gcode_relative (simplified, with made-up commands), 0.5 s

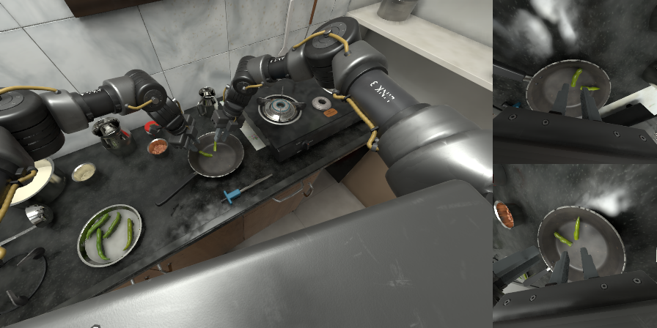R 615 -66 89, -4 43 -90, 14 -89 -43, 23. L 602 34 98, 9 -23 -97, 87 -46 19, 23. Base. Head -17 58. Camera 116 -21 681, 51 -15 -85, -29 -96 0

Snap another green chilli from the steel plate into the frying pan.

T1 G91 G1 X12.7 Y-46.2 Z31.7
T2 G91 G1 X-58.9 Y80.3 Z14.6 A5.6 B-0.7 C-18.8 S23.3
